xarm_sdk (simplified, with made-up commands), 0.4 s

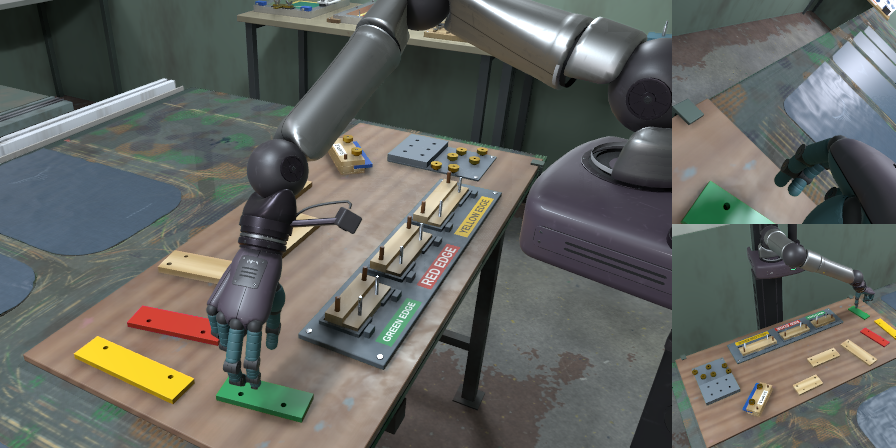R 345 414 72, 0 0 -100, -37 93 0, 55, tips 15 12 124, 24 82 126, 6 82 125, -10 40 66, -22 39 59. Base. Camera -96 808 602, 55 -67 -50, -77 -64 1
arm.set_servo_cartesian([344.9, 414.2, 71.8, -179.9, -0.1, -158.3])
arm.set_gripper_position(490)
arm.move_thumb(15.3, 11.6, 124.3)
arm.move_index(23.8, 81.8, 125.5)
arm.move_middle(6.3, 82.0, 125.2)
arm.move_ring(-9.8, 40.2, 65.7)
arm.move_little(-21.6, 39.3, 59.2)
base.move(0.0, 0.0, 0.0)

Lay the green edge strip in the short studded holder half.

arm.set_servo_cartesian([343.8, 412.6, 61.2, -179.9, -0.1, -158.2])
arm.move_thumb(15.3, 11.5, 124.2)
arm.move_index(23.8, 82.2, 125.5)
arm.move_middle(6.2, 82.4, 125.2)
arm.move_ring(-9.8, 40.3, 65.5)
arm.move_little(-21.1, 39.1, 59.3)
